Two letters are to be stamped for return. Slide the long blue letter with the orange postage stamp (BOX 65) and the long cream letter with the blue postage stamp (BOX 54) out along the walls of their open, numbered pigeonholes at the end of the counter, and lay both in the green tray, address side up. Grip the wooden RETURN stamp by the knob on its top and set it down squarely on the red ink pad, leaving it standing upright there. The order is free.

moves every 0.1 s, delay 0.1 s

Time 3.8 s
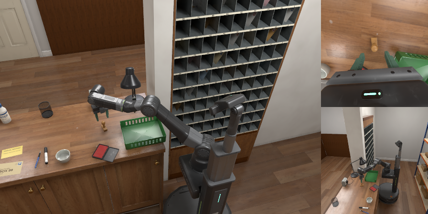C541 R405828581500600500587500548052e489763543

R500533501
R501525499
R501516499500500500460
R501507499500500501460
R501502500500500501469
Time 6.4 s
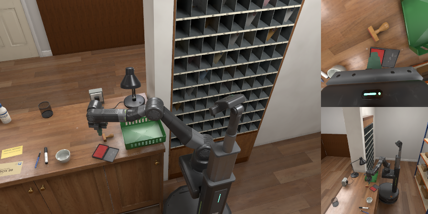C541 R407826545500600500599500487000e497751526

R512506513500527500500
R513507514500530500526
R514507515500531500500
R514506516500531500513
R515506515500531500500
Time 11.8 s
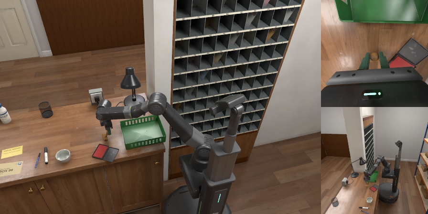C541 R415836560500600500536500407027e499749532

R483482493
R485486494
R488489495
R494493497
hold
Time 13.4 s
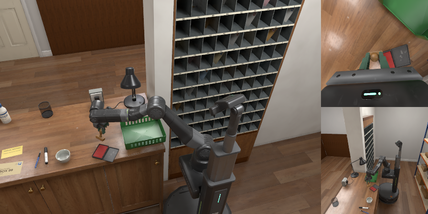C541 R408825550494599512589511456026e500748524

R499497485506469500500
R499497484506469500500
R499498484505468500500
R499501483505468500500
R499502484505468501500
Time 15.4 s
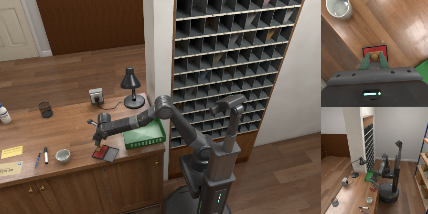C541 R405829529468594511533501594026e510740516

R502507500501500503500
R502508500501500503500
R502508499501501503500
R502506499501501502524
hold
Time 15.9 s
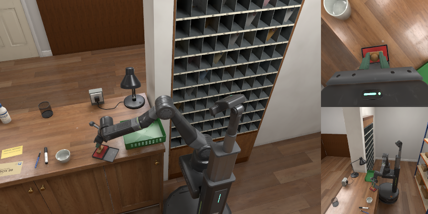C541 R405833529463592513534501594026e510740515

hold
hold
hold
hold
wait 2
R501493501
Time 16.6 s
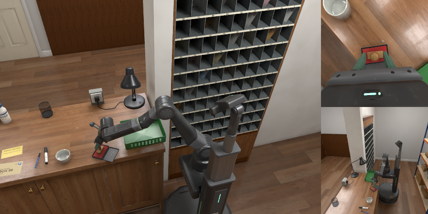C541 R405833529463592513534501594050e510740515

R503485500
R506471499
R510460501500500501497
R523459512497500504500
R538465524494500507500
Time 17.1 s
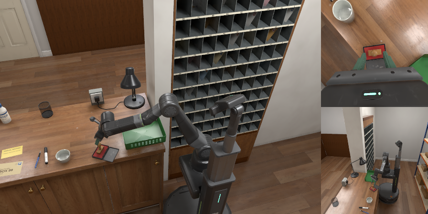C541 R410818530461592511534503594050e520733517

R548471532493500509500
R551477535493501509494
R552482537494502510500
R552485538495502510497
R554487538495503510500
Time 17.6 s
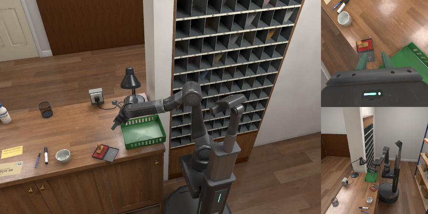C541 R437806549445584502534520592038e551722524

R553489539496504511497
R554490540497505511500
R554490540498506511497
R555490539499508511500
R556491538500509510497
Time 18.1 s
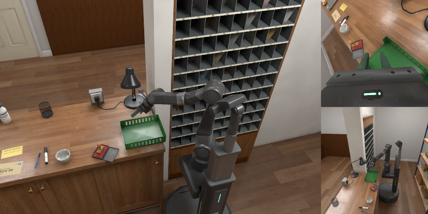C541 R466801570429570504537533587032e577719520

R557491538501510510500
R557491539501511510497
R557491539502512510500
R557492539503512511496
R557492539504513511500
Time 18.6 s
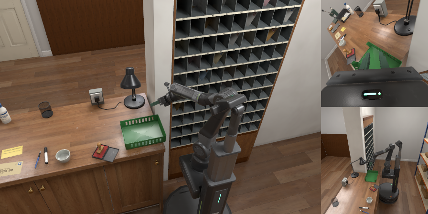C541 R496796590418554521546539579022e586721505

R558492539504515511497
R559491538505516511500
R561489536506517511497
R563487532507519511500
R565485528508521511500
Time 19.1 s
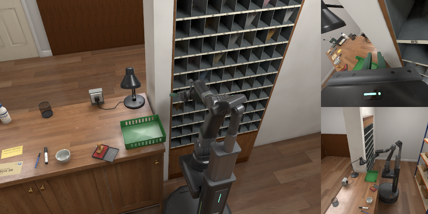C541 R529790609420532551560543567016e574722498

R567483524509523510500
R569481522510526509500
R570480521510529508500
R568480520510529508500
R561483518508526507500
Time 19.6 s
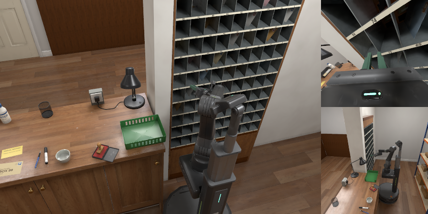C541 R565780620450508586580544541016e562723498

R552487516506522505500
R537491511504516503500
R522494507502510502500
R510497504
R503499502500501501500
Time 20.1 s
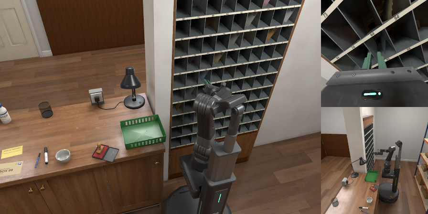C541 R582775625474500596585547523016e560722500

hold
R499500500
hold
hold
R498501501
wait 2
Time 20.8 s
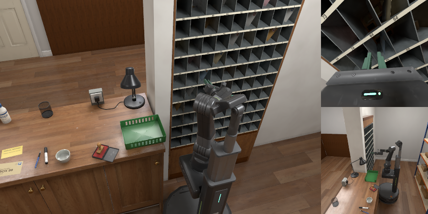C541 R582776625474500596585547523016e560722500

R499500500
hold
hold
R501504505
R503509510
R506516519
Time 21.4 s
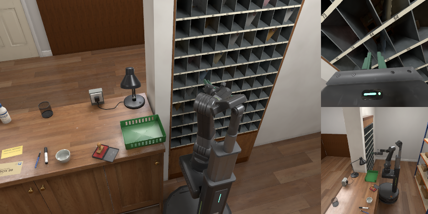C541 R582777626474500596585547523016e562722503

R507520527500500499500
R507522532
R504519533
R499512532
R494505531
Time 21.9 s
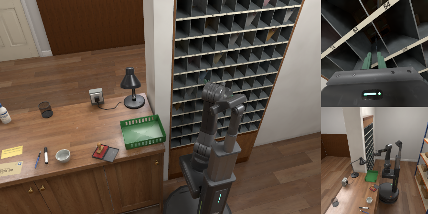C541 R585787641474500596585546523016e575719525

R492501530
R492500529
R493500523
R495500515
R497499507
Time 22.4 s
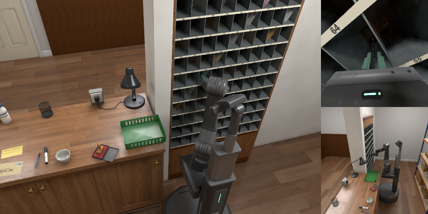C541 R582788656474501596585546523016e579720536

hold
hold
R500500499500500500484
hold
hold
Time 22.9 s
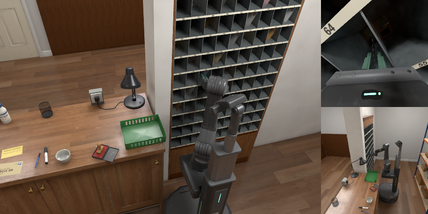C541 R581788657474500596585546523004e579720536

hold
R500500498
R502500493
R504500485
R507499472
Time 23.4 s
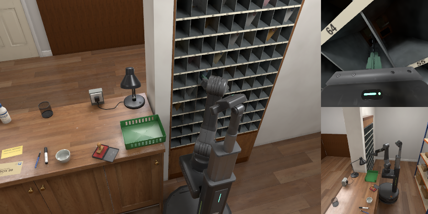C541 R582787655473500596585546523000e579720534

R510499460
R512499451
R514499447
R514499445
R514499446
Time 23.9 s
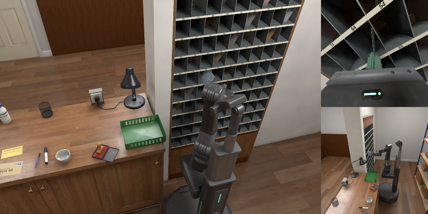C541 R589787629473500596585546523000e569719516

R514499446
R514500447
R514500447
R514499447
R513499450
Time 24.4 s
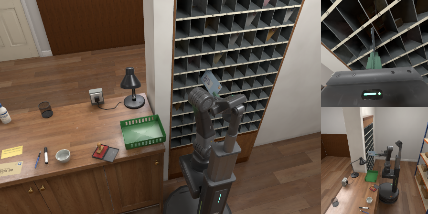C541 R596787600474501596585546523000e551722510

R512499457
R509500469
R505500481
R502500491
hold
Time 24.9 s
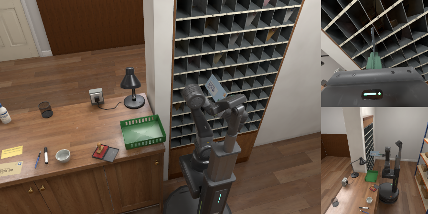C541 R600787585474500597585547523000e547723518

hold
hold
hold
R495501496499497501500
R488503490497494501500
R476506483494488503500
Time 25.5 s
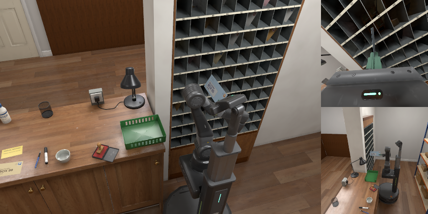C541 R598788583470502595584548526000e546723518

R463509478490482505500
R453512480486477506500
R446514485484474506500
R444514491483474505500
R445513495484476505500
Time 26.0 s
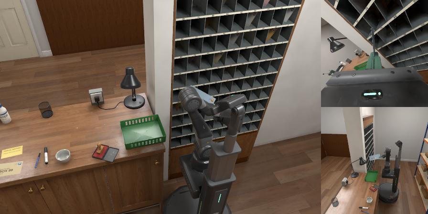C541 R573794574434518573564564542000e541725510

R448513497485479505500
R451512499485481504500
R452511501486482504500
R453511502486484504500
R454511502486485504500
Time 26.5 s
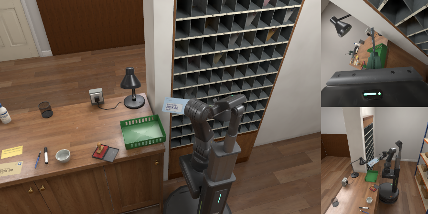C541 R547800574412527539543580541000e554725492

R453511502487485503500
R451511503486485503500
R448512503484485503500
R444514502483485502500
R440517500481484500500
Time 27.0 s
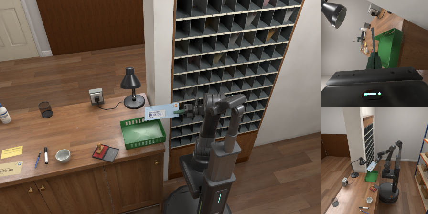C541 R520807574404529505529592528000e574720507

R443519499481484499500
R451522499483486499500
R464520498487490500500
R478515498492493500500
R489508498496496500500
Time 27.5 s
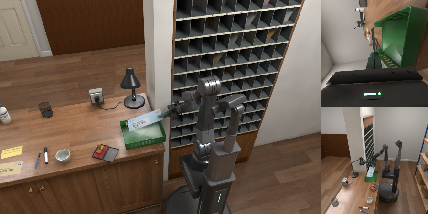C541 R498817573407528476526596509000e567721539

R496503499498499500500
hold
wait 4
R501500499
hold
hold
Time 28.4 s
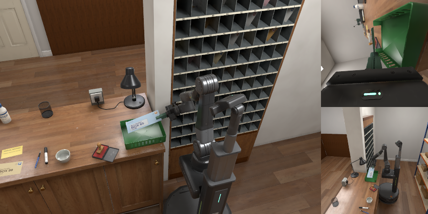C541 R497818573407527475526596507000e566721540

hold
R499503499500500499500
R497508498
R494515497500500498500
R491521496501500498500
R490524495501500498500
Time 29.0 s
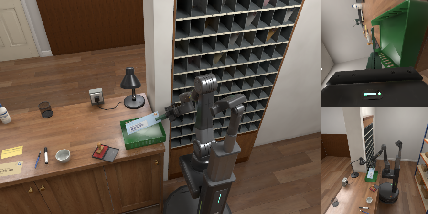C541 R495822572408529475528596507000e563722546

R492523496501500498500
R495517497501500498500
R497511499500500498512
R499505499500500499500
hold
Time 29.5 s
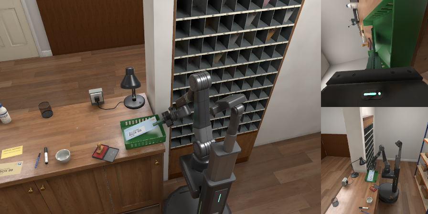C541 R491832571409533475532595508000e559725553

hold
hold
hold
hold
hold
